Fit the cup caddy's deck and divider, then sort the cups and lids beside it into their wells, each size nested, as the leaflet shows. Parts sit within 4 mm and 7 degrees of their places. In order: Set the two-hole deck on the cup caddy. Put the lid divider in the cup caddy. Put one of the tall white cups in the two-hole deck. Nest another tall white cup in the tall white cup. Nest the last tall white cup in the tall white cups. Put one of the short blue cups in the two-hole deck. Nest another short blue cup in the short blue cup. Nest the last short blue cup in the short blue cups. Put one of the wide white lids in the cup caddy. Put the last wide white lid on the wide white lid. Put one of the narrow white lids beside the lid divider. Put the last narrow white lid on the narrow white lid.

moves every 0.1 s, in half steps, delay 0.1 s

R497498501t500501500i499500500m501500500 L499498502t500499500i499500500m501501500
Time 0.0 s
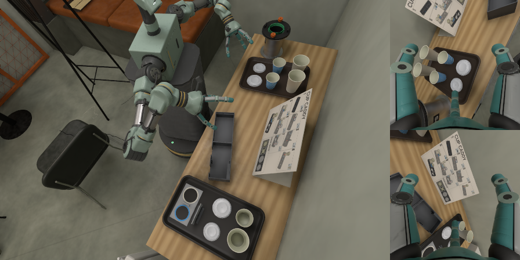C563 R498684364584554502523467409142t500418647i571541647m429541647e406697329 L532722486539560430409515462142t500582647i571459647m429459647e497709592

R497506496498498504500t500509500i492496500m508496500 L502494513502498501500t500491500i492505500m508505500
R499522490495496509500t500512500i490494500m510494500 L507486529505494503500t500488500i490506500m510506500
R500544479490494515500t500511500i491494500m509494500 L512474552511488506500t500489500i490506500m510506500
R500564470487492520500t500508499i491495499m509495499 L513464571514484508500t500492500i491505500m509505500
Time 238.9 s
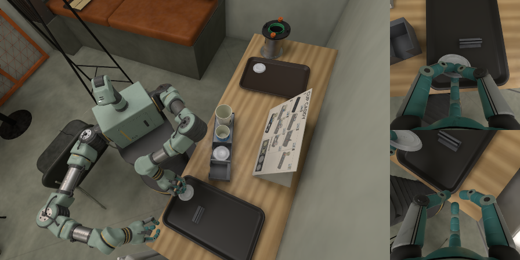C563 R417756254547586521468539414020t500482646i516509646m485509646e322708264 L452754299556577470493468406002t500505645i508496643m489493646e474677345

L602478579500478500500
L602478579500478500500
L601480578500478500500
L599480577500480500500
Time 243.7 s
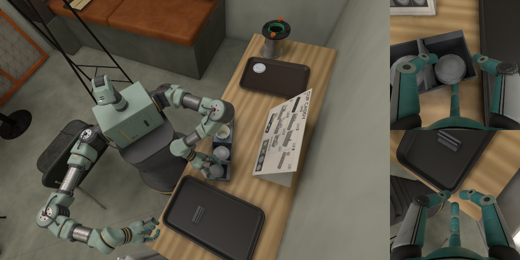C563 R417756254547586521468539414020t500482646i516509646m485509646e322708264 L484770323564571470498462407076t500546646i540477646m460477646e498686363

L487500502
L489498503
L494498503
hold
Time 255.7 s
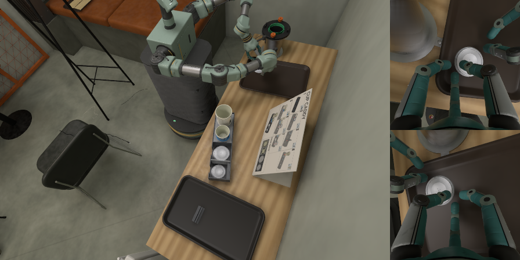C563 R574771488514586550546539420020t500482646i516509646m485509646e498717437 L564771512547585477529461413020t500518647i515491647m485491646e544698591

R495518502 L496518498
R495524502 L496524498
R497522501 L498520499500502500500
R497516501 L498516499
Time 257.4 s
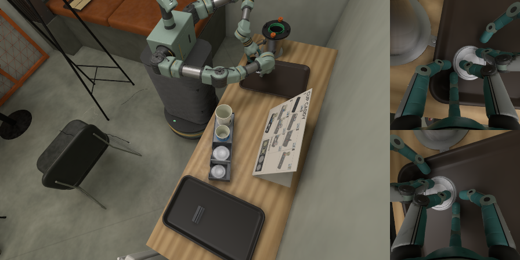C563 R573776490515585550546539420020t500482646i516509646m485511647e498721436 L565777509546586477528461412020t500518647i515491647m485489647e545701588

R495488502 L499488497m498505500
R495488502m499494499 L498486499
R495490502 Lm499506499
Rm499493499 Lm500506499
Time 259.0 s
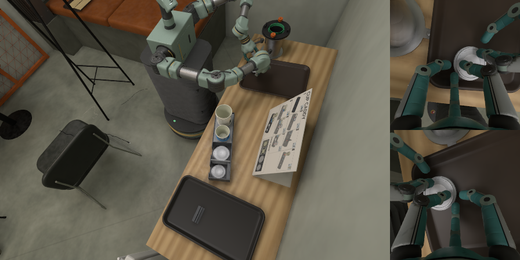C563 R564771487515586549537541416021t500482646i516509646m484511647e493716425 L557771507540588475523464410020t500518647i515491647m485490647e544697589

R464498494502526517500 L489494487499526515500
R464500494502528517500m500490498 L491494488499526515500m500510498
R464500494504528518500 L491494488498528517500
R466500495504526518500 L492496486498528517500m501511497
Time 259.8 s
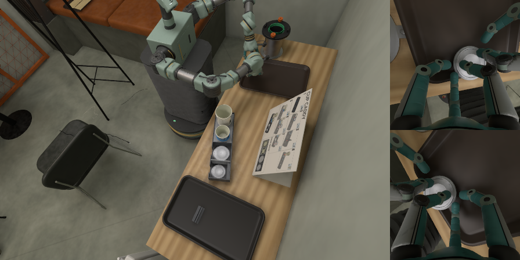C563 R554772484512588546501546411020t500482646i516509646m485510647e488714417 L554770504513594467501467406020t500518647i515491647m485490646e544699592

R471498498502524513500m499489497 L490498485499522513500m499512498
R475498500502520513500m499488497 L490500485500520512500
R478500499501516510500 L489502487500516509500
R479502500502512508500 L489504487498512508500m498512498
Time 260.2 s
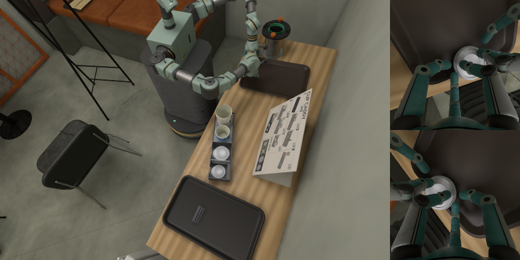C563 R549772482511589544483546413020t500482646i516509646m485510646e485714414 L552771503498595467489468406020t500518647i515491647m485490646e545701590

R479506500502508505500 L486506488497508505500m498513498
R481510501m499488498 L482510490
R486508497502504501500 L486508497
R490502492 L492504507
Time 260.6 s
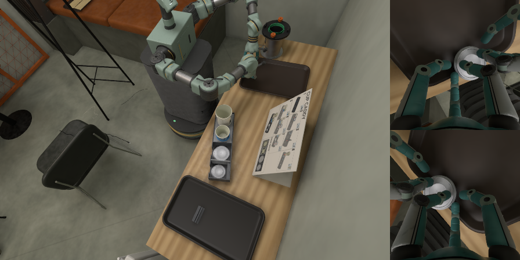C563 R546774481510589544477545414020t500482646i516509646m485510646e484714412 L550772502494594467486467407020t500518647i515491647m485491646e545702590

R492496486m499488498 L499498515
R494492483t500495500i504502500m495493498 L500492521e495496513
R489486487497504496500t500487500i511506501m487500499 L495484525m498507499
R486482492495508493500t500488500m487507500 L489472533m499500500
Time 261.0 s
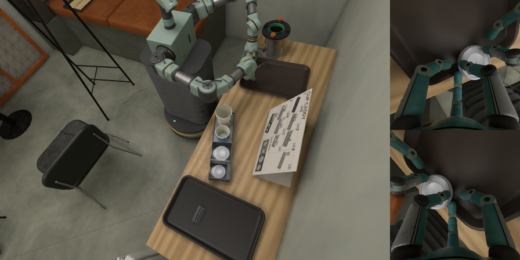C563 R544774479510589544476545414021t500481646i516509646m482501645e482715410 L550773504494594467486466407019t500518647i515491647m483500645e545702592

R476474498491514488500m493512502 L481458547498500492500m501492502
R469470503488520484500i503502500m498511502 L475446557495500484500m501491502
R465470510484524480500m502509501 L474444559489500474500m502491501
R464474519481528476500 L475446554487502465500
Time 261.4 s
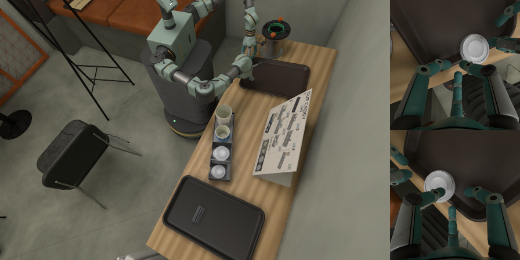C563 R541771478519590539472543414044t500470647i526515647m472511646e479710407 L548767512498594465484465408019t500518647i515491647m484496646e541699601

R468482528481530476500 L478454545486502463500
R472490535481530476500 L481460538489500466500
R475496537481530476500 L486470529491500475500
R477498538482530474500 L489478519494500483500
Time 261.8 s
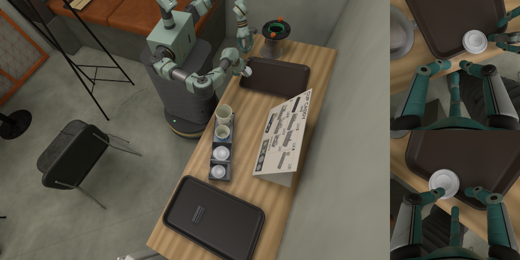C563 R536768482538590522463537415045t500469647i526515647m474515646e480702409 L545758521518589457476462411020t500518647i515491647m485491646e533697615

R479500539482530474500 L492486510496500491500
R482504540481530476500
R489508540483528477500
R496514537485524478500
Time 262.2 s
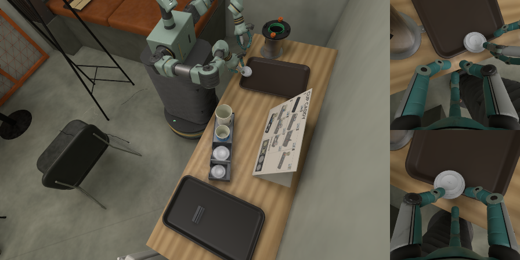C563 R533768489554584503453534418045t500469647i526515647m474515646e488697421 L544755523525585454473461412020t500518647i515491647m485491646e530698620

R498514529488518484500
R498510520492514489500
R499504511497508494500
hold
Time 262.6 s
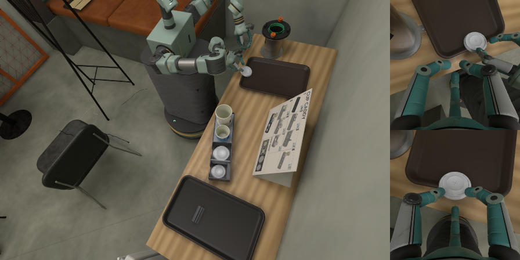C563 R533770494562577489446533422045t500469647i526515647m474515646e495695437 L544755523525586454473461412020t500518647i515491647m485491646e531697620

hold
hold
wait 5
R498500499
hold
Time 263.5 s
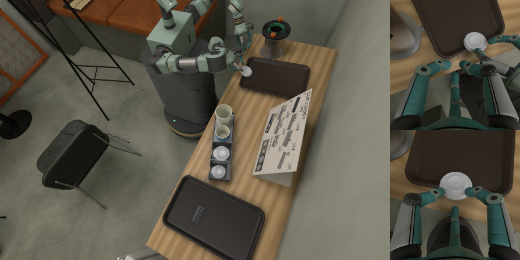C563 R533771495563577488446533423045t500469647i526515647m474515646e496695439 L544755523525586454473461412020t500518647i515491647m485491646e531697620

hold
hold
R507502495497500501500
R516506493497498501500
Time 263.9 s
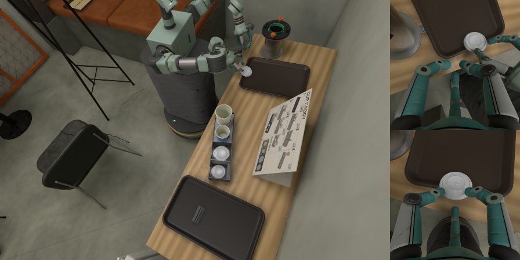C563 R534771495563577488445533423045t500469647i526515647m474515646e496695439 L544755523525586454473461412020t500518647i515491647m485491646e531697620

R524508490
R525506491
R525502491
R520498493
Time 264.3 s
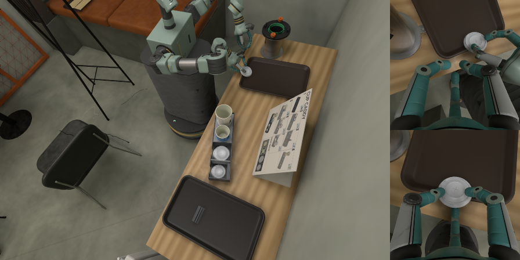C563 R538773493563577488446532422045t500469647i526515647m474515646e496697438 L544755523525586454473461412020t500518647i515491647m485491646e531697620

R512490495
R504482500t500504500i496498500m503498500
R500478500t500512500i489494500m510494500
R498478499i489494500
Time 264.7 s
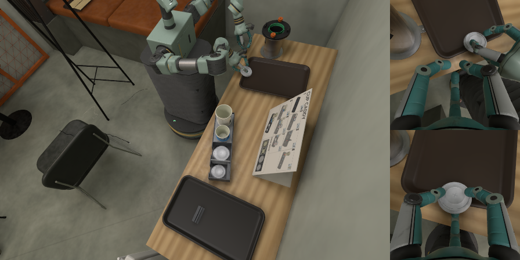C563 R541771493563577488446532422041t500471647i525514647m475515646e496697437 L544755523525586454473461412020t500518647i515491647m485491646e531697620

R499480497t500511500i493496500m510494500
R503484499t500503499i495497498m504497499
R504488497t500503500i497498500m502499500
R504490497t500502499i496497498m503498498
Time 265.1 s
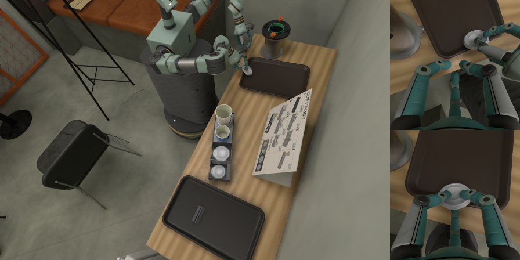C563 R541768493563577488446532422019t500483646i515509646m485509646e495695436 L544755523525586454473461412020t500518647i515491647m485491646e531697620

R503492499t500507497i492495496m508496496
R503492499t500501499i498499499m502499499
Rt500504499i495497498m505497498
Rt500498501i502501501m498501501
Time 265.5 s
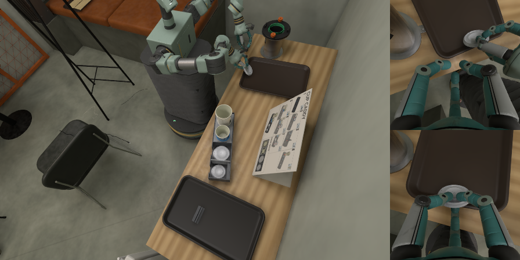C563 R542767492563577488446532422010t500487645i510506644m489507644e495694436 L544755523525586454473461412020t500518647i515491647m485491646e531697620

Rt500503499i496498498m504498498
Rt500506497i492496496m508495496
Rt500507497i491495495m509494495
Rt500506497i492496495m509495495
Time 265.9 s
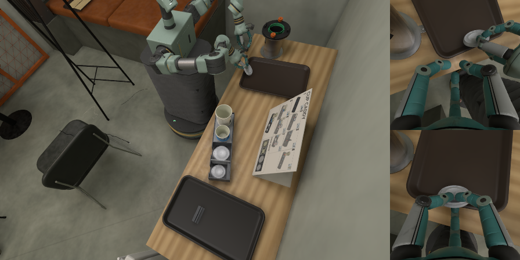C563 R542767492563577488446532422004t500489644i508503643m490506644e495694436 L544755523525586454473461412020t500518647i515491647m485491646e531697620

Rt500505498i493498497m510495495
R498498499
Rm510494495
Ri493499497
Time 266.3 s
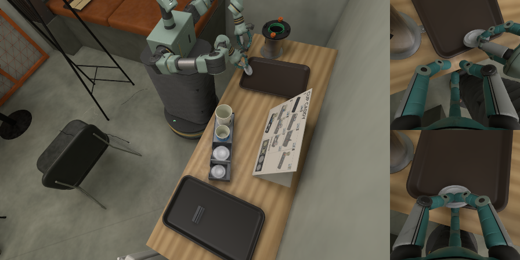C563 R542767492563577488446532422003t500491644i507502643m490506644e495694436 L544755523525586454473461412020t500518647i515491647m485491646e531697620

R498498499t500505498i492499497
hold
Rm510493494
hold
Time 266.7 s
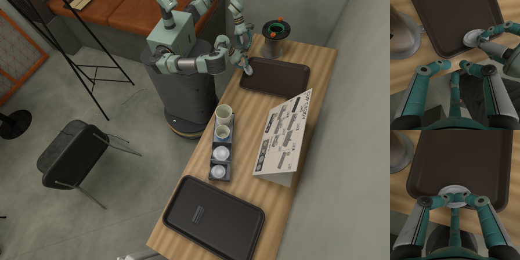C563 R543767492563577488446532422002t500491644i507502643m490506644e495694436 L544755523525586454473461412020t500518647i515491647m485491646e531697620

hold
R498482499
R498462499
R496444498
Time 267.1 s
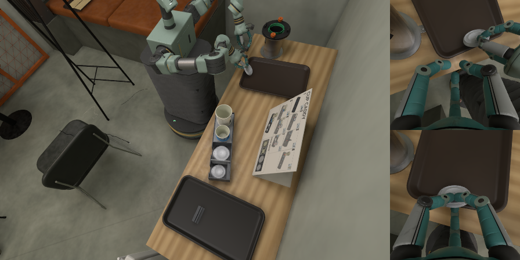C563 R543766492563577488446532422002t500491644i507502643m490505644e495694436 L544755523525586454473461412020t500518647i515491647m485491646e531697620

R496432495
R493416492
R493400487500498500500
R489386478i492500496m511494493
